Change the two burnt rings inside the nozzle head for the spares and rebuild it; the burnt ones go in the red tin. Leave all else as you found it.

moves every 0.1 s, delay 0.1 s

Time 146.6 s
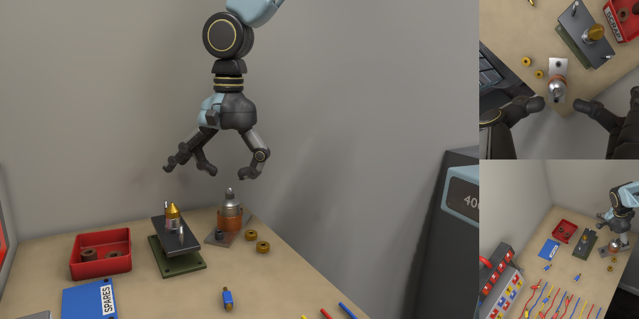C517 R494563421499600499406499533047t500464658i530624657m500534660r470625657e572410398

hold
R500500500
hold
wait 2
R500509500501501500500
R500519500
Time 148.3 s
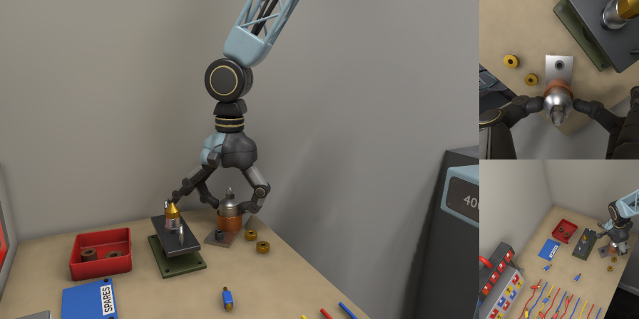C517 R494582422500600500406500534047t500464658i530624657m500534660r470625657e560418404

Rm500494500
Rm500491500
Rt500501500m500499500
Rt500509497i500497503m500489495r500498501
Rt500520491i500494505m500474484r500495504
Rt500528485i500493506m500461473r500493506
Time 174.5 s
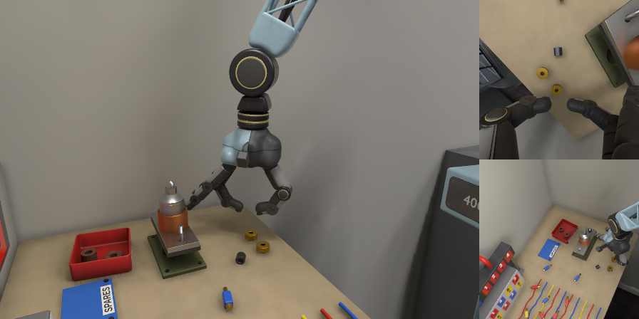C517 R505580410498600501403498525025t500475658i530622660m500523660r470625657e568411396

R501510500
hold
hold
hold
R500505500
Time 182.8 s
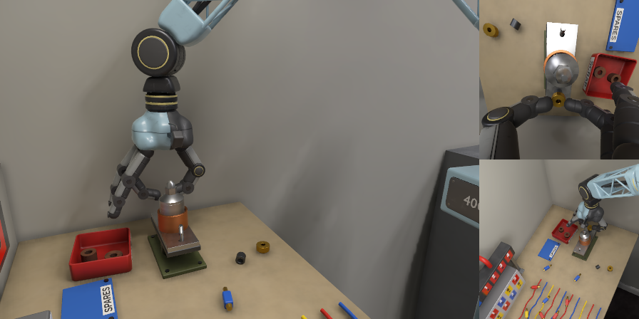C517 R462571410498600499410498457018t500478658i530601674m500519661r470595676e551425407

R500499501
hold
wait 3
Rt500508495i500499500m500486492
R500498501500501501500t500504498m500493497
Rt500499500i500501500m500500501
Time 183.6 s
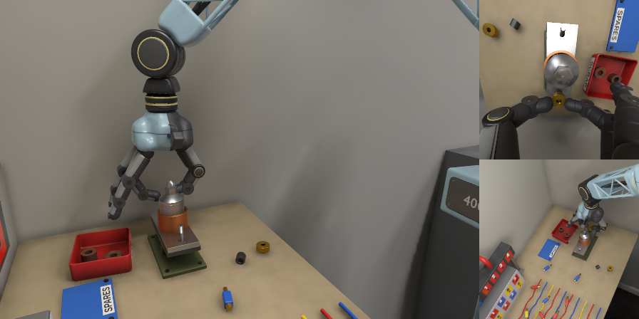C517 R462571410498600499410498457018t500478658i530600674m500519661r470595676e551425406

Ri500501500m500501500
hold
Rt500498500m500502499
Rt500497500i500503498m500503500r500504498
Rt500494500i500512492m500506499r500515492
R501502498501500499500t500493500i500517488m500507499r500517491
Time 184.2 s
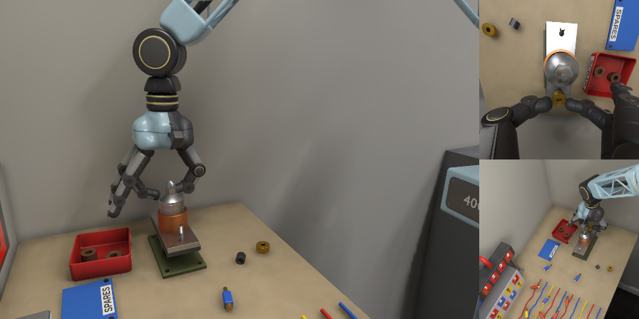C517 R462570410497600499410497457021t500476658i530601674m500521661r470596676e552425406

R503505495501500498500t500495500i500518487r500520487
R504508493501500498500i500513490r500516489
R505510493t500499500i500508494r500512491
R509509496i500504496r500507494
R515505501
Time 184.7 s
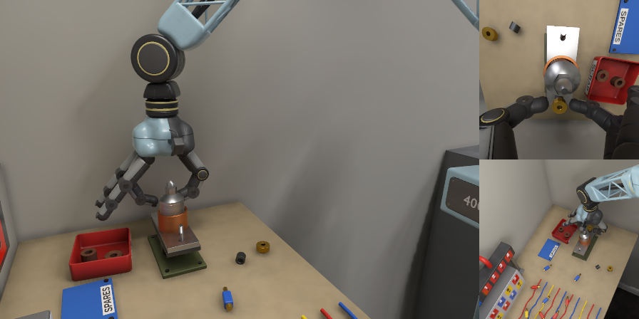C517 R463573408500600500409500458034t500470658i530622659m500527660r470622660e550426405

R512500509r500503497
R501499514
R494501521500500499500m500494498r500505496
R495501529i500501500m500491498r500505496
R489500521m500489497
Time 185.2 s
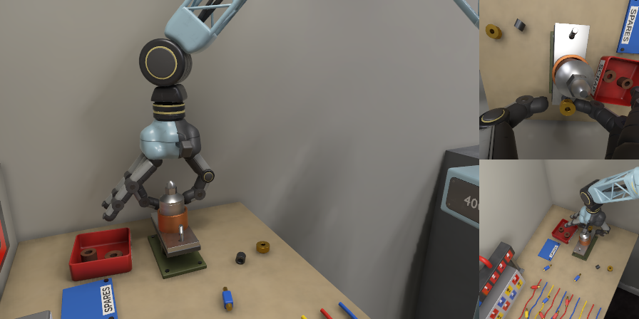C517 R465575411500600500410500457042t500470658i530624657m500535662r470622660e551426406

R473500499m500488497r500501499
R470500482m500497499r500501499
R489501477m500501500
R506499479m500503501
R507499475
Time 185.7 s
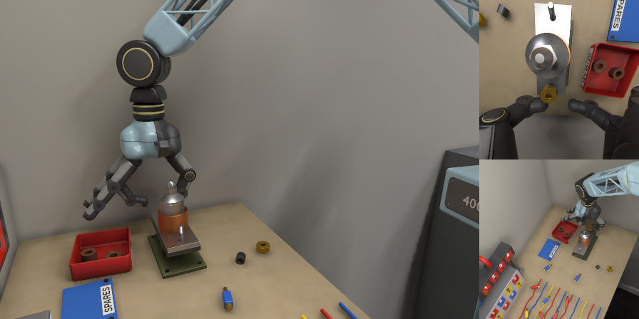C517 R457575412501600500410501457033t500469658i530625657m500525659r470623658e545430406

R511500481t500504499
R526500498t500508497
R529500514t500508497
R512500521t500503499
R496500523t500500501
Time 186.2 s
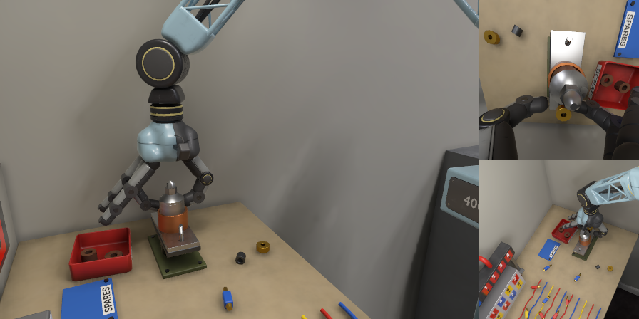C517 R467575408499600500410500457036t500471657i530625657m500530661r470623658e551425404

R494501530t500499501m500493498
R489500522m500491497
R473500501m500489497e484515505
R470501481m500497499
R489501476m500501500
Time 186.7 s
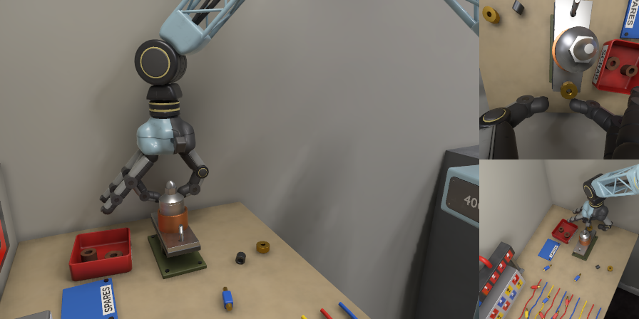C517 R460575416500600500410500457033t500471658i530625657m500527660r470623658e548429409

R506499477
R507499474
R511500481
R526500498t500507497
R529499514t500508497
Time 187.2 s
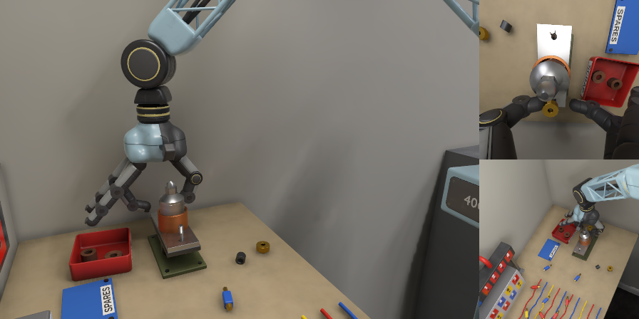C517 R460575406500600500410500457039t500465660i530625657m500527660r470623658e547428404

R512500521t500503499
R495501523t500501500
R494501529t500499501m500493499
R490500522m500491498
R473500501m500490497
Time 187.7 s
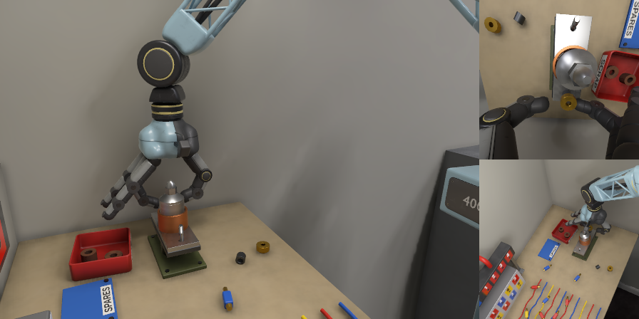C517 R464575415500600500410500457040t500471658i530625657m500534661r470623658e550426407

R469501482m500496499
R489501476m500500501
R507499478m500502501
R508499474t500501499
R511500481
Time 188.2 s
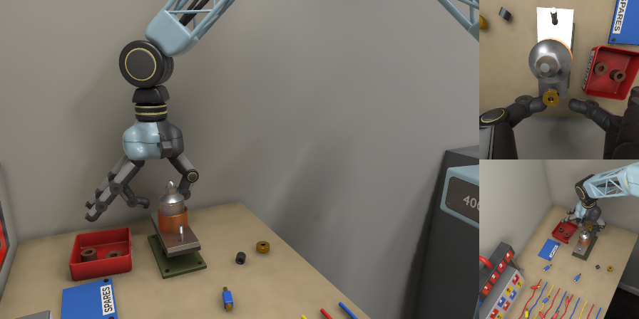C517 R458575410500600500410500457036t500467659i530625657m500526660r470623658e546429405

R526500498t500507497e516487501
R528499515t500507497e518489508
R512500521t500503499e508498511
R496501522t500501500e499505511
R494501529t500499501m500493498e498507514
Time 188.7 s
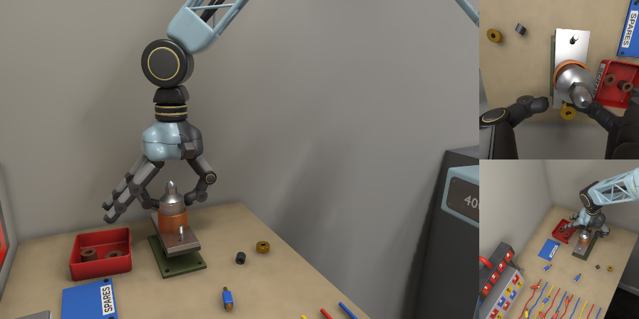C517 R466575409499600500410500457040t500471657i530625657m500534662r470623658e551425405

R489500522m500490497
R473500501m500489497
R470500482m500497499
R489501476m500501500
R506499477
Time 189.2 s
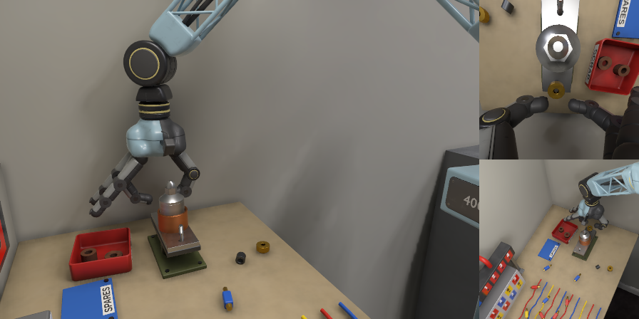C517 R457575413501600500410500457032t500470658i530625657m500525659r470623658e546431408

R507499474
R511500481t500504499
R526501498t500508497
R529500515t500508497
R512499521t500503499
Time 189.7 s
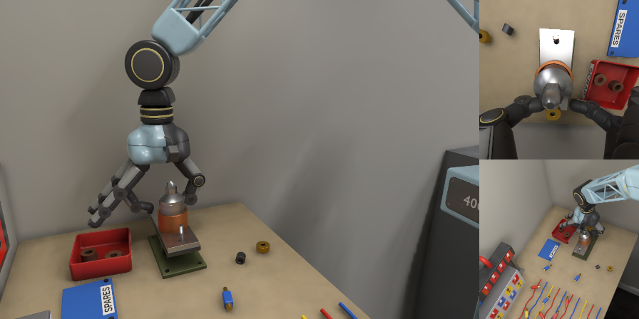C517 R463575406500600500410500457036t500468658i530625657m500527660r470623658e549426404

R496500523t500500501m500498500
R494501529t500499501m500493499
R500501527m500491498
R502500514m500489497
R500500502m500496499
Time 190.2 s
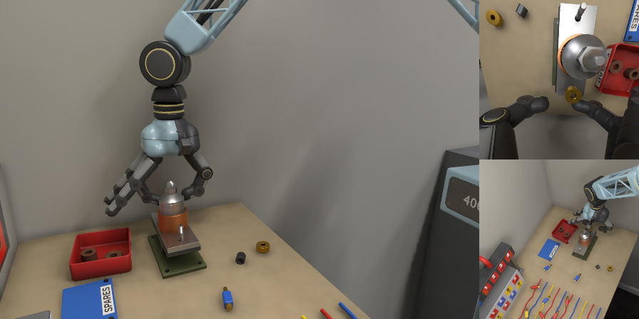C517 R465575418500600500410500457036t500471658i530625657m500530661r470623658e550427409

Rm500501500
hold
R489500496
R470500487
R469500480
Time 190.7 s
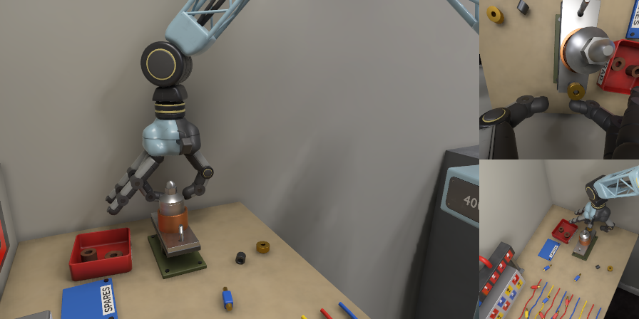C517 R464575418500600500410500457034t500470658i530625657m500527660r470623658e550428409

R490501477
R507499478e503494492
R508499474500500501500t500501499e504494491
R511500480t500504498e507491492
R526500496t500508497
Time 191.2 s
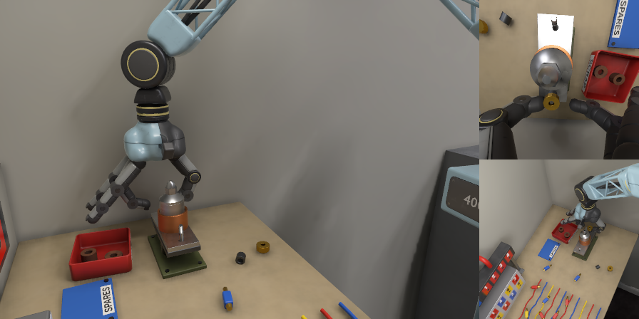C517 R459575408500600500410500457040t500464660i530625657m500528660r470623658e546429405

R528500514t500508497
R512500522t500503499
R496501522
R495501528t500499501m500493499
R490500521m500491498
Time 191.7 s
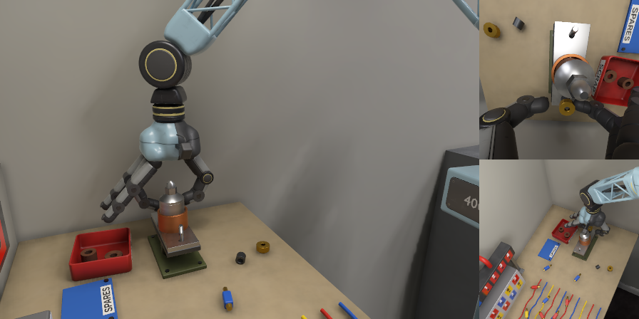C517 R465575411499600501410500456040t500471657i530625657m500534662r470623658e550426406

R472500501m500490497
R469501482m500497499
R489501476m500501500
R507498478
R508499474
